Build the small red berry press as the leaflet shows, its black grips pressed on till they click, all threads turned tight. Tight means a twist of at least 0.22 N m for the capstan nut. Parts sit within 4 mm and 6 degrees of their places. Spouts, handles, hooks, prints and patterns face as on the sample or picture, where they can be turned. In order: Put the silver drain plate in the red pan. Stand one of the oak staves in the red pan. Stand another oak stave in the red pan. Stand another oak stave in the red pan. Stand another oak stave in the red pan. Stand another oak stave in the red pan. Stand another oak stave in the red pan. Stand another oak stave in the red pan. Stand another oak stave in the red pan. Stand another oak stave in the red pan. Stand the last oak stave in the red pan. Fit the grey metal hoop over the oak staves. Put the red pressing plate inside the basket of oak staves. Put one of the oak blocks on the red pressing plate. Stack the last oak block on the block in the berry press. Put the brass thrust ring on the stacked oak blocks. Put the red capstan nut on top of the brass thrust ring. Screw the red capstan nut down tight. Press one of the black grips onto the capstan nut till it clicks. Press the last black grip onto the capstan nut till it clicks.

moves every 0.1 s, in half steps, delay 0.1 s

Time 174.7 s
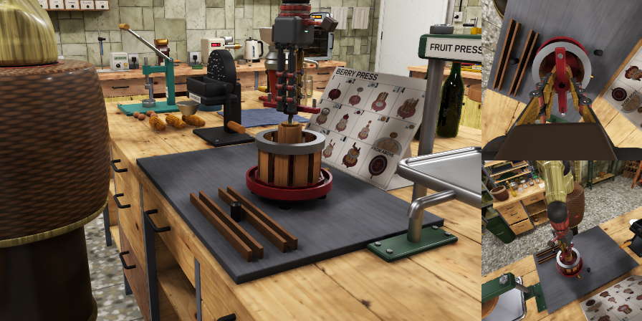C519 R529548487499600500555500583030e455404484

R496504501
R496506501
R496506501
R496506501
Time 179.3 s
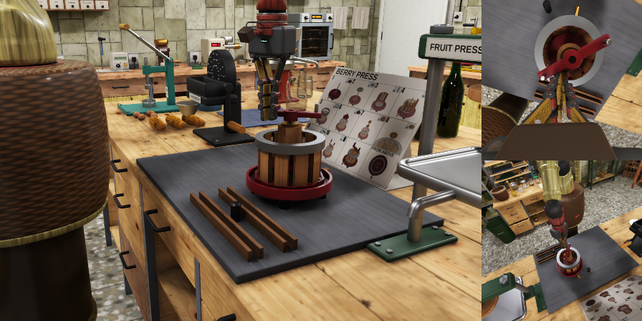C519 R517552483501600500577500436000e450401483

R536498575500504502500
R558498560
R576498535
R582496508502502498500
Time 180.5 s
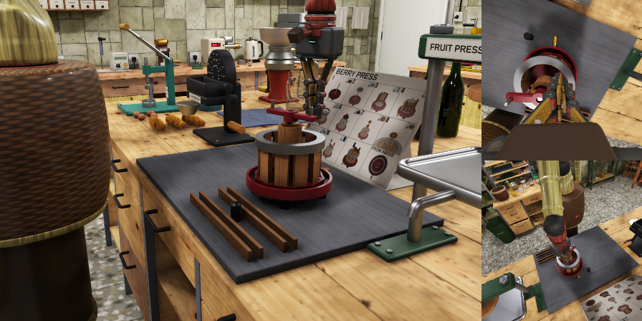C519 R542552485500600501574500433000e464412483

hold
hold
R481496469
R461496441500502500500
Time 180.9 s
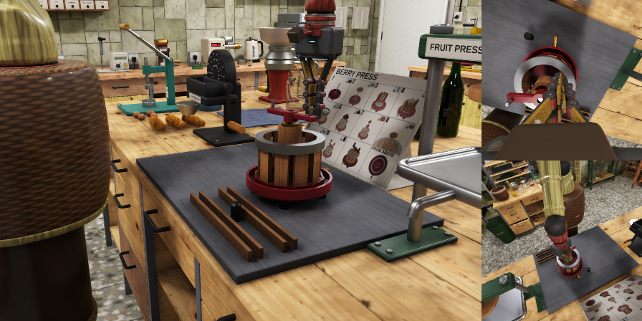C519 R542553485500600500574500433000e463412483

R433496435
R419496458500502500500
R410496492500502500500
R412496520
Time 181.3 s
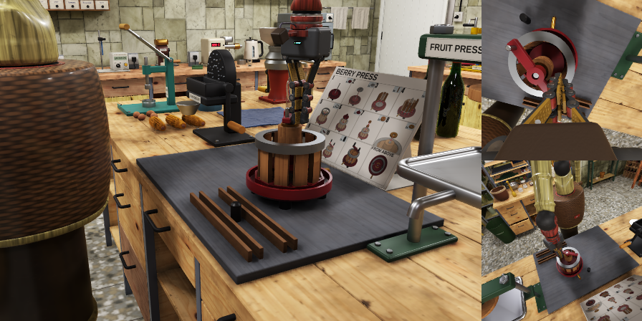C519 R532553474500600501573500432000e458407478

R427496550498502500500
R446498567
R474498581500502502500
R499498585500504502500
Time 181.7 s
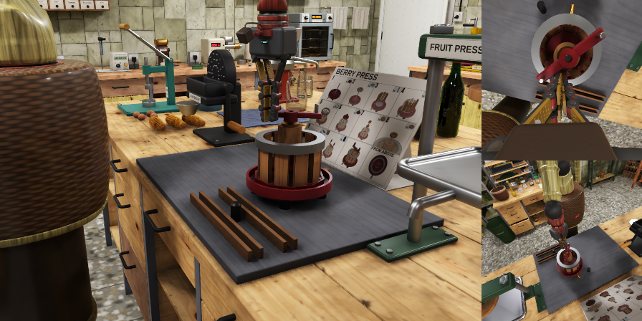C519 R517553482501600500572499431000e451402482

R530498578
R554498564
R575496539502502500500
R581496514
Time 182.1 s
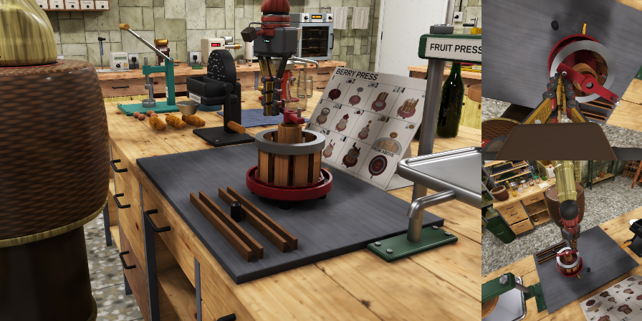C519 R522553498500600499571500430000e454404490

R580496484502502498500
R570498457502502498500
R550496434
R526496419500502500500
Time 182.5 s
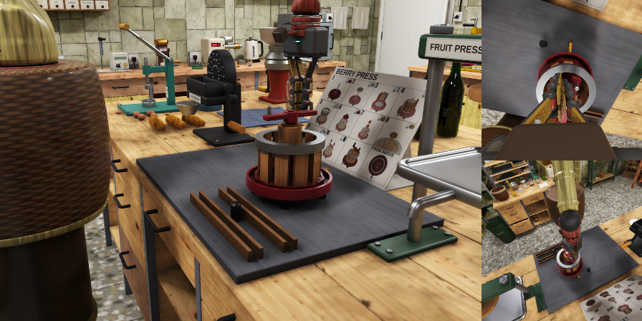C519 R540553495500600500570500429000e463412487

R497496415500502498500
R467498420500504498500
R440496436
R423494457
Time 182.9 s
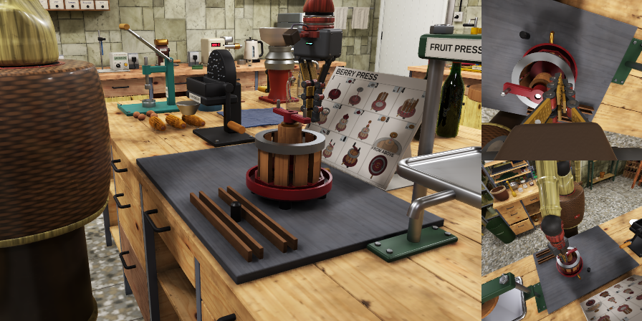C519 R540553480500600501569501427000e463411481

R413496487498502500500
R413496513
R424498542498502502500
R439498564
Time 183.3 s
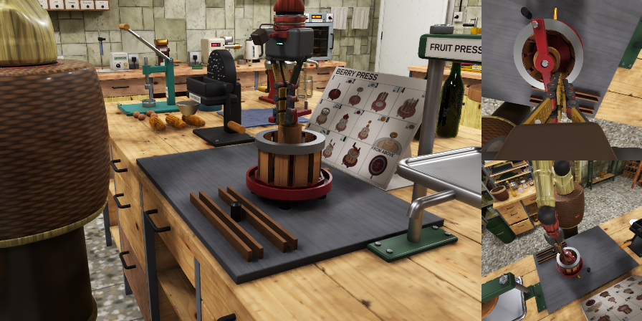C519 R524553475501600500568500426000e454404479

R466498580500502502500
R493496586500504500500
R524498579
R549498567
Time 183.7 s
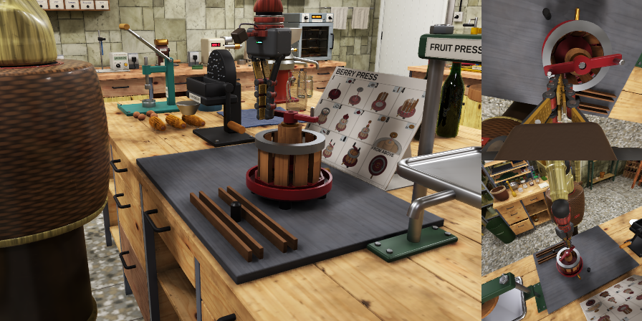C519 R516553490500600500566499425000e451402486

R571498544502502500500
R582496520
R581496488502502500500
R575496462502502500500
